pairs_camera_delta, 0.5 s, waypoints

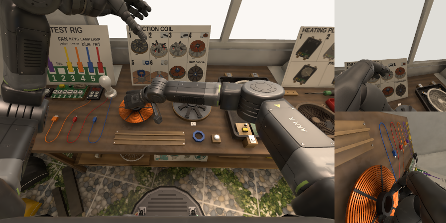R -149 -27 682, -10 8 99, -98 16 -11, 27, tips 15 17 124, 15 75 125, 7 44 65, -10 41 57, -21 40 52. L -59 -233 371, 73 32 60, -1 88 -47, 96, tips 15 12 123, 21 -106 124, 4 -106 125, -13 -107 122, -28 -104 102. Base. Head 0 52. Camera 584, 0 -59 -81

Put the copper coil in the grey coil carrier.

R: position x=+63 y=-50 z=-55 rotation rx=-0.1 ry=+0.0 rz=+0.0 grip=-14 thumb thumb_x=+0 thumb_y=+15 thumb_z=-2 index index_x=+1 index_y=-15 index_z=-3 middle middle_x=+0 middle_y=+1 middle_z=-2 ring ring_x=-1 ring_y=+2 ring_z=-2 little little_x=+0 little_y=+2 little_z=-2 | L: position x=+0 y=+0 z=+0 rotation rx=+0.1 ry=+0.0 rz=+0.0 | base forward=+0 left=+0 turn_left=+0.0
